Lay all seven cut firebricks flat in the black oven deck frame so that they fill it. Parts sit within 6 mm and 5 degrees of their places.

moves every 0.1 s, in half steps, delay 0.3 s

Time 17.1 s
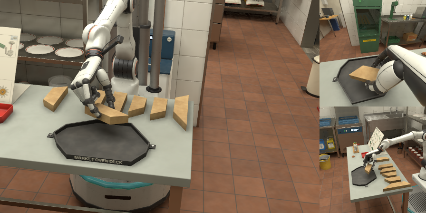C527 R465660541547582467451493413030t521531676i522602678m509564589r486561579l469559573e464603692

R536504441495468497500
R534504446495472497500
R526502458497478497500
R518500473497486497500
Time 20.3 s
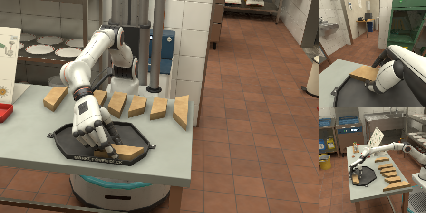C527 R478674506559579485492487401033t522530676i520604678m509564589r486561579l469559573e456629651

Ri501503500m500499508l501497508
Ri501501500m500500508r500496506l500499506
Rm500500508r500498507l500499503
Rt499500500m500499507r500499506l500500502
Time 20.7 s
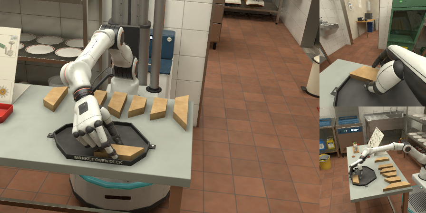C527 R478674506559579485492487401038t522526676i521608678m509563595r486559584l469557576e456629651

Rm500499506r500501505l501500502
R500496500r500500503l501500502
R499496496r500500503l500500502
R500496492l500500502
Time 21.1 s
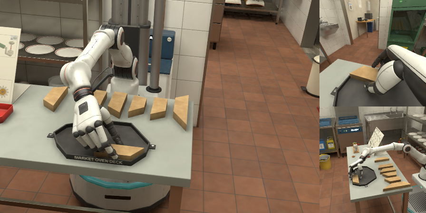C527 R478674506559579485492487401038t521525676i521608678m509562604r486557591l469557581e456629651

R499498490l500500502
R500496492l501499501
R500496494l501499501
R501496496t501503500l501499501
